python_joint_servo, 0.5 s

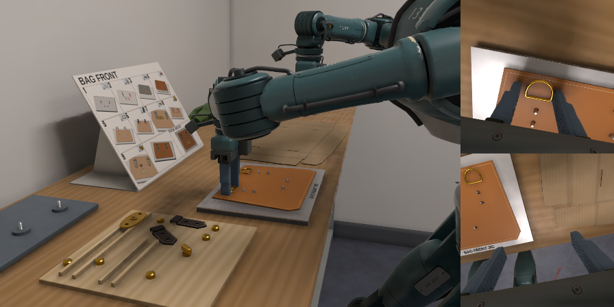R joints 92 71 -85 130 -85 95 -121, 338 -270 167, 0 0 -100, 0 -100 0, 92. L joints 75 9 -89 80 76 -87 69, 464 -17 32, 0 0 -100, -4 -100 0, 46. Torso joints 366. Base. Camera 188 841 371, 29 -91 -28, -95 -30 -1
right.servo_j([1.609, 1.247, -1.483, 2.274, -1.481, 1.654, -2.110])
right.gripper.move(0.092)
left.servo_j([1.316, 0.158, -1.550, 1.395, 1.325, -1.513, 1.200])
left.gripper.move(0.046)
torso.move(0.366)
base.move(0.000, 0.000, 0.000)

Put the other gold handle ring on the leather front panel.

right.servo_j([1.610, 1.246, -1.483, 2.274, -1.481, 1.655, -2.109])
left.servo_j([1.349, 0.182, -1.519, 1.433, 1.353, -1.555, 1.204])
